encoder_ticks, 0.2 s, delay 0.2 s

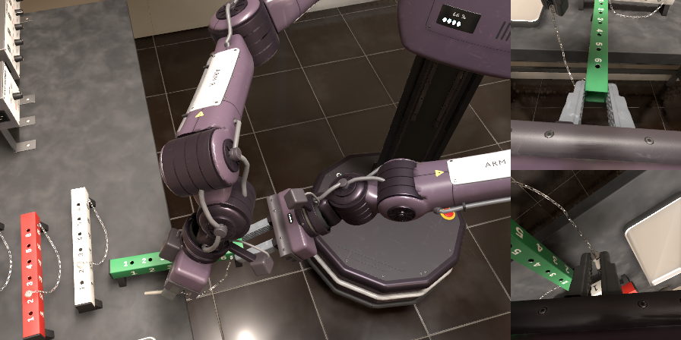R joints 78 25 -60 48 -85 -50 0, 701 -306 925, 33 -34 -88, 93 26 25, 10. L joints 85 1 -115 75 -7 -17 -79, 580 -243 888, 49 -71 -50, -82 -57 0, 24. Torso joints 689. Camera 906 -80 1639, -53 -23 -82, -40 92 1
2930,2337,1360,2597,1086,1482,2047,10,3015,2060,744,2903,1973,1857,1151,24,689

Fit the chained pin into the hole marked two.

2953,2546,1360,2686,1130,1908,2188,0,3016,2061,745,2903,1975,1859,1151,0,689
